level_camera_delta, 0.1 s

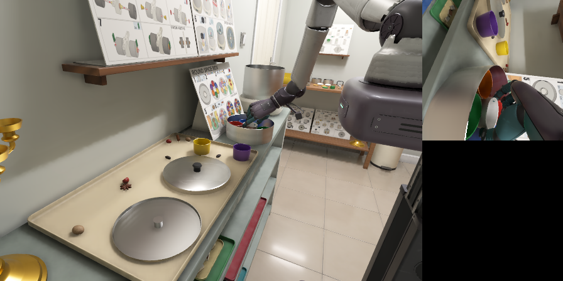R 186 348 985, -34 79 51, -83 0 -56, 37, tips 16 11 125, 15 83 125, 6 45 63, -10 43 56, -22 42 51. Base. Camera 400, 2 40 92, 100 -4 0

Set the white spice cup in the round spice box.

R500509500500500500485t500515499i501484498m500500500r500499500l500500500 B500500500
